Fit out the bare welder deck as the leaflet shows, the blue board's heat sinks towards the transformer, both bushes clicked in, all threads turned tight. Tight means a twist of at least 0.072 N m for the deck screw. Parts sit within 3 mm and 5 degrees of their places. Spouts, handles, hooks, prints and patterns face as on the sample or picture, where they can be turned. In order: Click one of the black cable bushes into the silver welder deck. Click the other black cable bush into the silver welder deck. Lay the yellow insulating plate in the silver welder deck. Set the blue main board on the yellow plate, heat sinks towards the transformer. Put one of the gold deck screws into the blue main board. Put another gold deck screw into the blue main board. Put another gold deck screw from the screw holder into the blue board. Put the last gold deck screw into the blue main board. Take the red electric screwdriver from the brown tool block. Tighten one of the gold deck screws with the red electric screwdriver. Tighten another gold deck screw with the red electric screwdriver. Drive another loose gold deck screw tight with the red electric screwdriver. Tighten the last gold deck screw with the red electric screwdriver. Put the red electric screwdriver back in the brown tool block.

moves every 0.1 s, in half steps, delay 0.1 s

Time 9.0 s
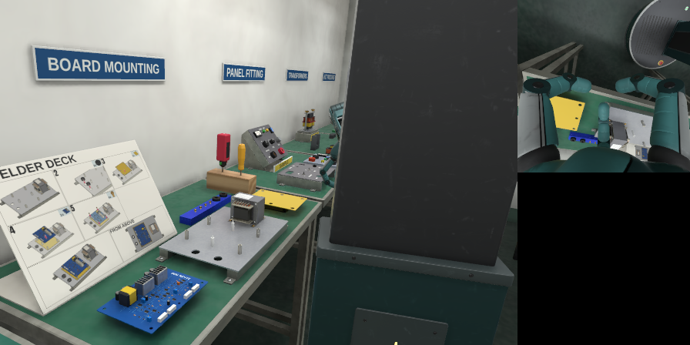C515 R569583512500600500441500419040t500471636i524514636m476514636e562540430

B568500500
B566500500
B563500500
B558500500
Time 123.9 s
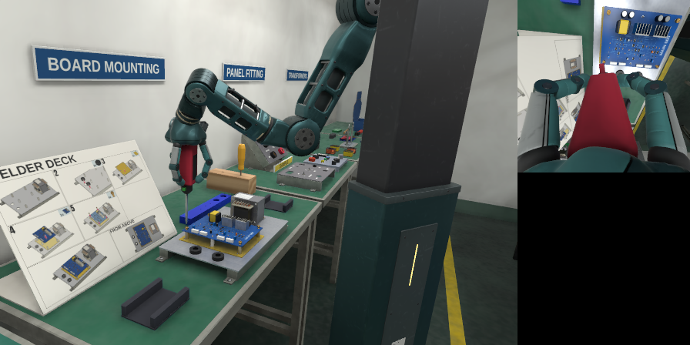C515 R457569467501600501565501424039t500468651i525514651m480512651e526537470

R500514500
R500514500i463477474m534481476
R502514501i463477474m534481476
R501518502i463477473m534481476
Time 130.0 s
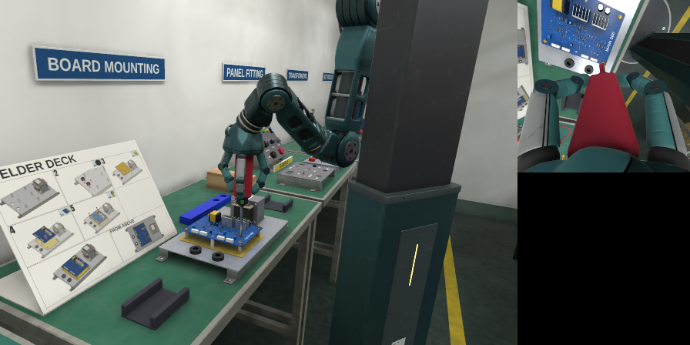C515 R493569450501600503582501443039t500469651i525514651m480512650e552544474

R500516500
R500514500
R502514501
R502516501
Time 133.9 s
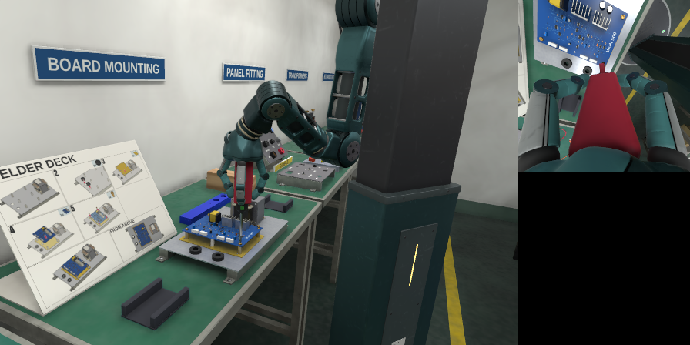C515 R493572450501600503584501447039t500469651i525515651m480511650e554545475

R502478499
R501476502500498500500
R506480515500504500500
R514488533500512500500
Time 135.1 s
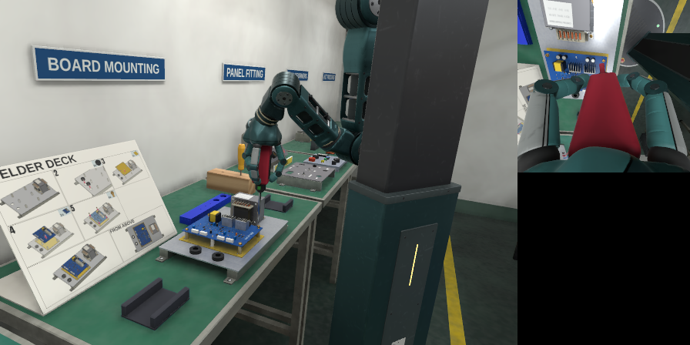C515 R505567475502600503565501424039t500469651i525515651m480511650e566544482

R500498500
hold
R500500500
R500506500
R502512499
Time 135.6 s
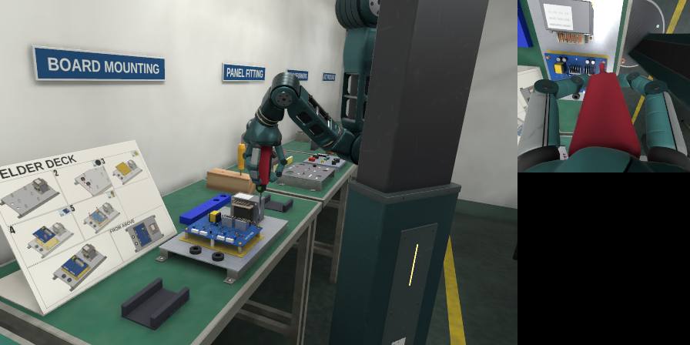C515 R505568475502600503565501424039t500469651i525515651m480511650e567544482

R502516499
R500516500
R500514500
R500514500
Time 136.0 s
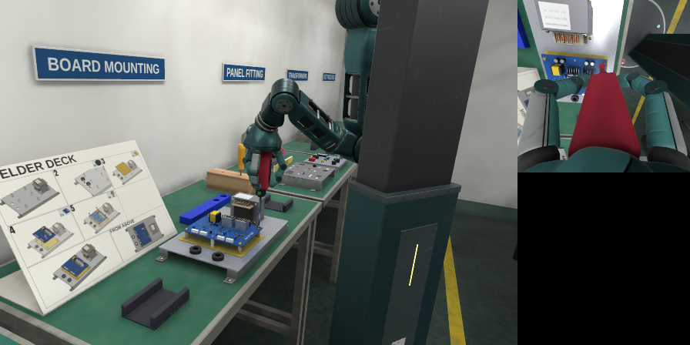C515 R505571475502600503565501424039t500469651i525515651m480512650e569544483

R501516502
R501518502
R501520502
hold
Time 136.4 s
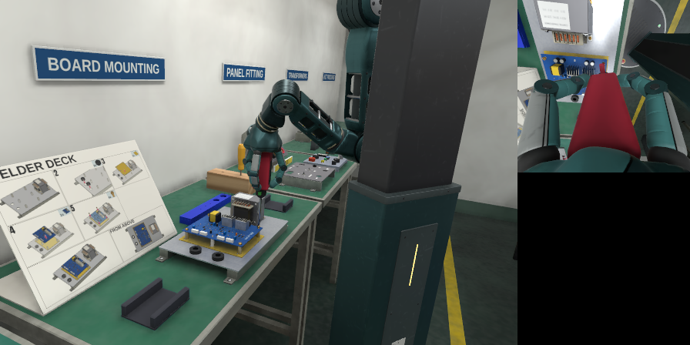C515 R505572475501600503565502424039t500469651i525515651m480511650e569544483

hold
hold
hold
hold
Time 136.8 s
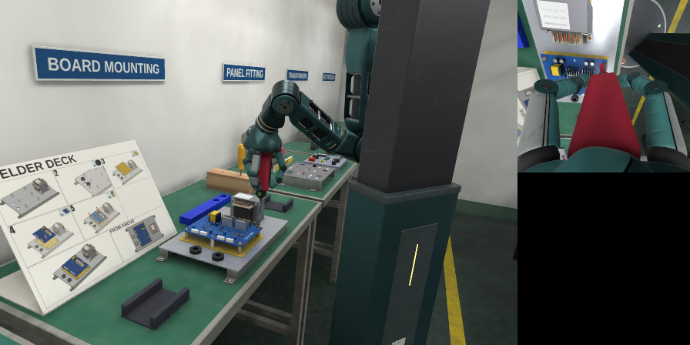C515 R505572475501600503565502424039t500469651i525515651m480511650e569544483

hold
hold
hold
hold
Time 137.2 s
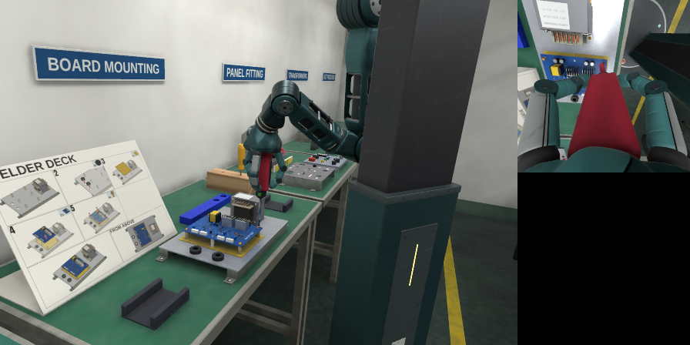C515 R505572475501600503565502424039t500469651i525515651m480511650e569544483

R501516502
hold
R501516502
hold
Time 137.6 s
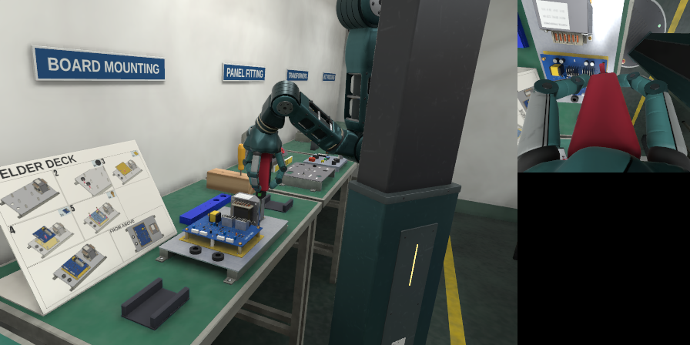C515 R505572475501600503565502424039t500469651i525515651m480511650e569544483

hold
hold
R501516502
hold
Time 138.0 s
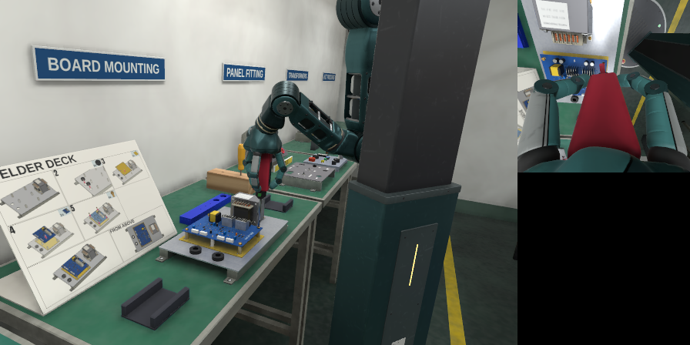C515 R505572475501600503565501424039t500469651i525515651m480511650e569544484

hold
hold
hold
hold
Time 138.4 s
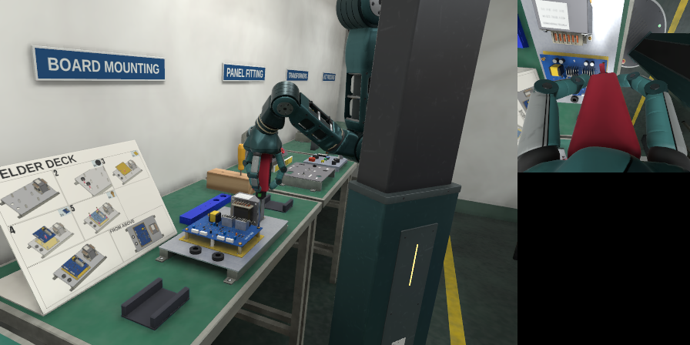C515 R505572475501600503565501424039t500469651i525515651m480511650e570544484

hold
R501514502
hold
hold
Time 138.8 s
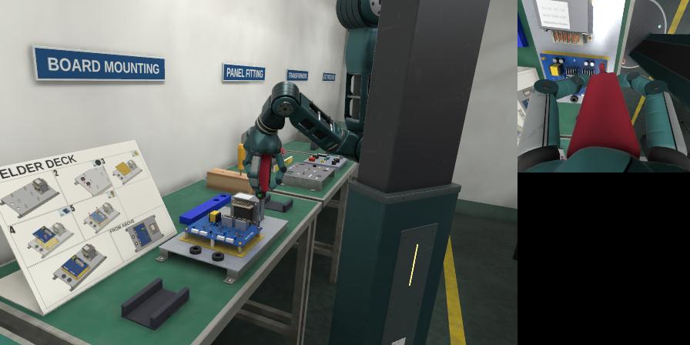C515 R505573475501600503565502424039t500469651i525515651m480511650e570544484

R501516502
hold
hold
R501506502499502498500
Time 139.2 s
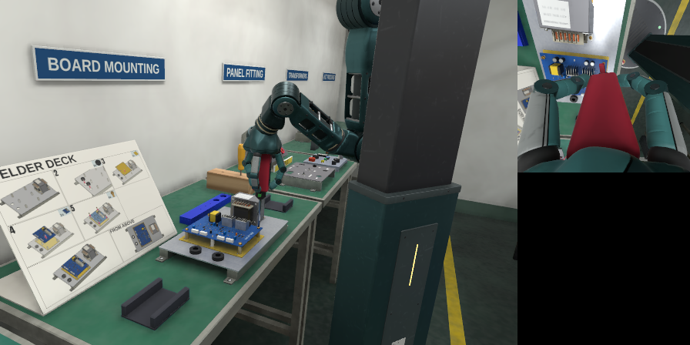C515 R505573475501600503566502425039t500469651i525515651m480511650e570544484

R501498502
R501494502500500500500
R501490502500498500500
R501484502500496500500
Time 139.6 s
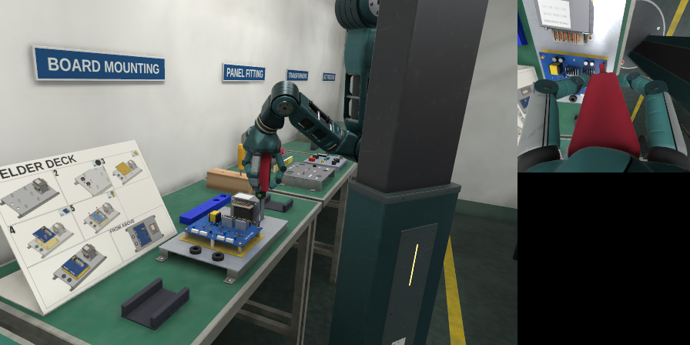C515 R505572475502600503567501426039t500469651i525515651m480511650e570544484

R501478502
R502476499500498500500
R498474501500496500500
R487472506
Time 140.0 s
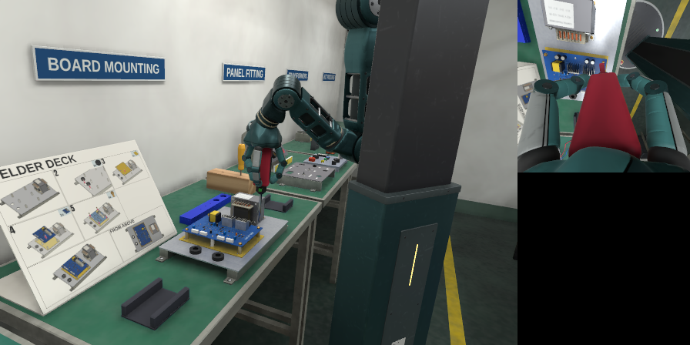C515 R505568475502600503569501428039t500469651i525515651m480511650e568544483

R470470513500502500500
R443474525500504500500
R419482536502504499500
R406492542502504499500
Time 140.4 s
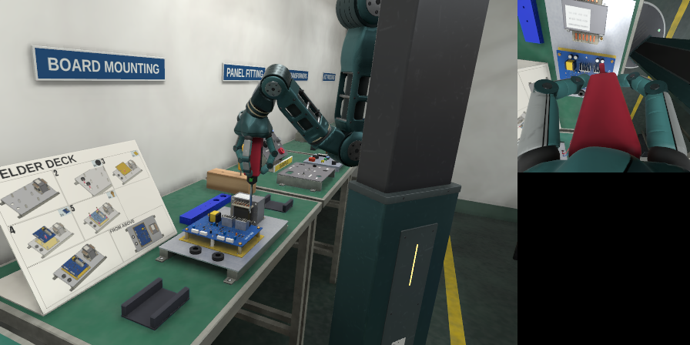C515 R496563479502600503569501427039t500469651i525515651m480511650e560545479

R403498545501506502500
R405504545501506502500
R414510540501504502500
R436518529501504502500
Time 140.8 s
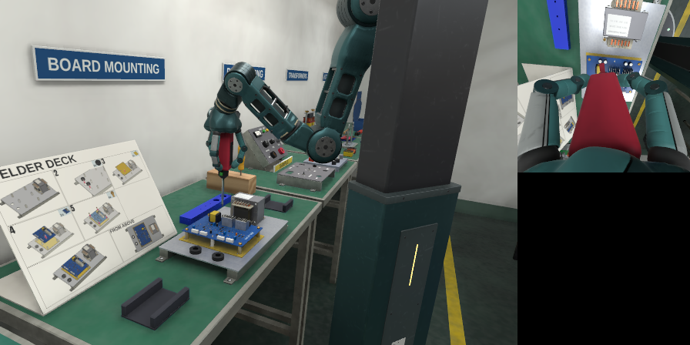C515 R476563489503600503566501425039t500469651i525515651m480511650e542543478

R461524518
R483516505
R496504499
hold
